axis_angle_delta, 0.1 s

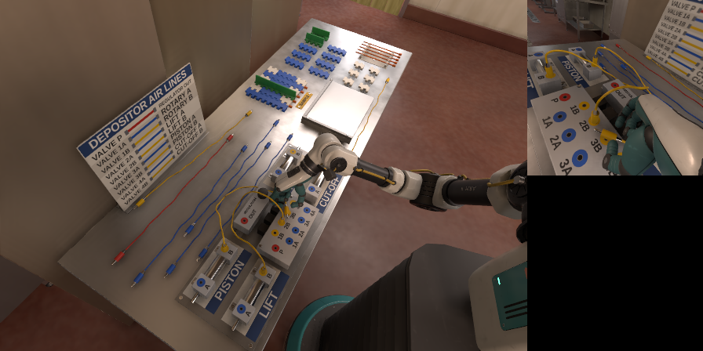R 439 -249 902, -13 38 -91, 95 32 0, 11, tips 17 28 106, 17 65 108, 6 43 74, -10 40 66, -21 39 60. Base. Camera 442 213 1688, 10 -58 -81, -96 -26 7

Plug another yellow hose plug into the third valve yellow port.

position: -0.2 0.4 -1.6; rotation: 0.09 0.21 -0.97 0.6; gripper: 1.2; thumb: 0.0 0.0 0.0; index: 0.0 0.0 0.0; middle: 0.0 0.0 0.0; ring: 0.0 0.0 0.0; little: 0.0 0.0 -0.1
base: 0.0 0.0 0.0
